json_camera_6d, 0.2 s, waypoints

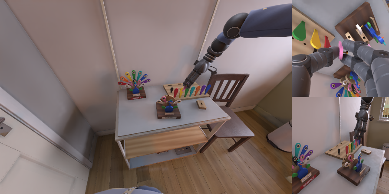R 285 -86 662, -37 70 61, -61 31 -73, 0, tips 0 -12 176, 15 12 178, -15 11 178. Base. Camera 1336, 0 -75 -66
{"arm": {"position": [0.285, -0.086, 0.662], "rotation": [0.703, 0.640, -0.311, -0.607, 0.310, -0.732], "gripper": 0.000, "thumb": [0.000, -0.012, 0.176], "index": [0.015, 0.012, 0.178], "middle": [-0.015, 0.011, 0.178]}, "base": [0.000, 0.000, 0.000]}

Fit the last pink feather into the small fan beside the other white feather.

{"arm": {"position": [0.260, -0.059, 0.646], "rotation": [0.837, 0.548, -0.014, -0.328, 0.479, -0.814], "gripper": 0.000, "thumb": [0.000, 0.003, 0.169], "index": [0.015, 0.001, 0.173], "middle": [-0.015, -0.001, 0.173]}, "base": [0.000, 0.000, 0.000]}
